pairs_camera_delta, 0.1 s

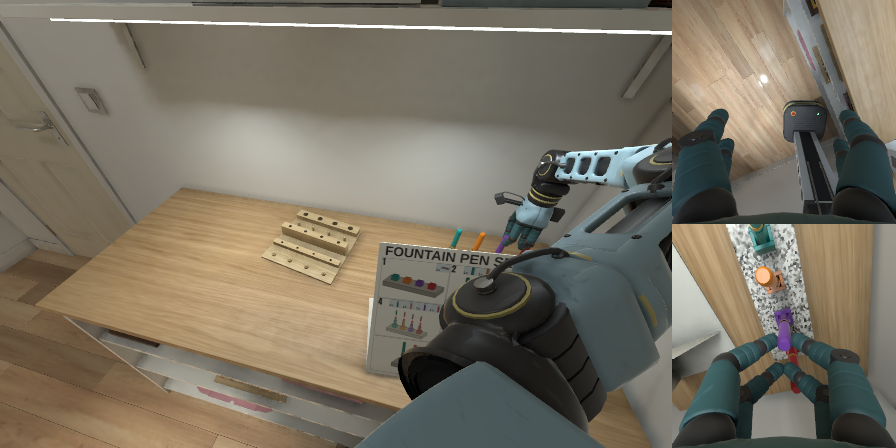R 476 46 688, -1 75 66, 47 -58 67, 10, tips 18 -13 131, 19 14 131, -19 6 132, -19 -7 131. L -477 167 254, 0 75 66, 70 -47 54, 112, tips 19 66 131, 19 -66 131, -19 -66 131, -19 66 131. Base. Head -46 41. Camera 634, 0 -75 -66

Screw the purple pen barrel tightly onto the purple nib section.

R: position x=-4 y=+3 z=-3 rotation rx=-0.1 ry=+13.0 rz=+11.5 grip=-10 thumb thumb_x=+0 thumb_y=+9 thumb_z=-3 index index_x=+0 index_y=-13 index_z=-5 middle middle_x=+0 middle_y=-11 middle_z=-6 ring ring_x=+0 ring_y=+9 ring_z=-5 | L: position x=+0 y=+0 z=+0 | base forward=+0 left=+0 turn_left=+0.0 | head pan=+0.1 tilt=+0.0
